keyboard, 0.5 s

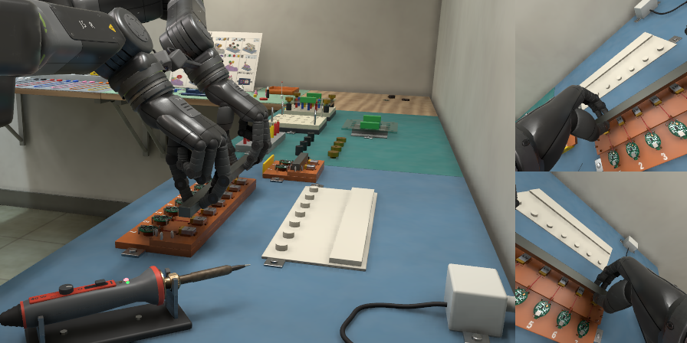R -73 219 723, 1 100 0, 97 -1 -24, 10, tips 14 33 124, 23 58 125, 5 58 125, -10 41 57, -21 40 52. L -20 220 937, 0 100 0, -97 0 23, 10, tips 15 -33 124, 24 -58 125, 8 -58 125, -9 -41 57, -21 -41 52. Base. Camera 1066, 1 25 97, 100 -3 0

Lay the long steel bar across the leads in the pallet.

R> a24 f10 w7 x10 ring 0 1 -1 little 0 1 -1 L> a23 f10 w7 x10 ring 0 -1 -1
